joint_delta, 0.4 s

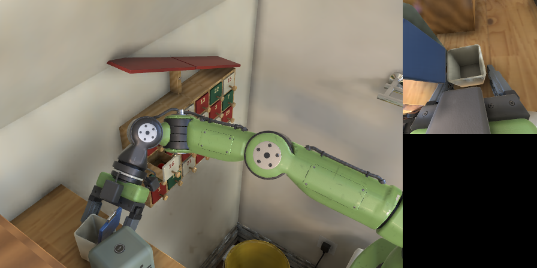R joints -1 75 40 32 -34 70 -54, 543 303 1172, -12 76 -64, 99 15 0, 76. Torso joints 376. Camera 101 579 1846, 45 -62 -64, -80 -59 0

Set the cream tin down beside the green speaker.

R620426498624416501530500
